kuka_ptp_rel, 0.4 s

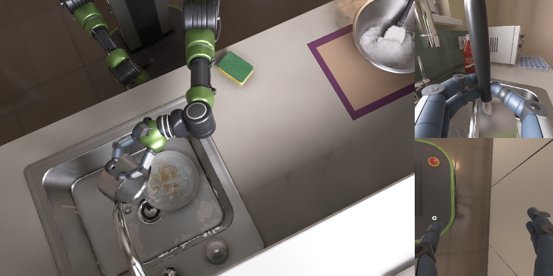R joints -4 -25 115 17 -112 -6, 297 -131 566, 28 36 -89, 95 5 32, 126, tips 0 -75 146, 12 74 147, -12 74 147. L joints -30 58 52 79 -85 19, 668 -352 1063, 32 -94 -9, -95 -31 -11, 12, tips 0 17 144, 12 -16 144, -12 -10 142. Torso joints 437. Camera 899 -234 1933, -21 12 -97, 51 86 0

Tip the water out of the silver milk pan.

L: PTP_REL {A1 2.37, A2 1.86, A3 -5.22, A4 10.23, A5 1.10, A6 6.87}
L: GRIP(0.3)
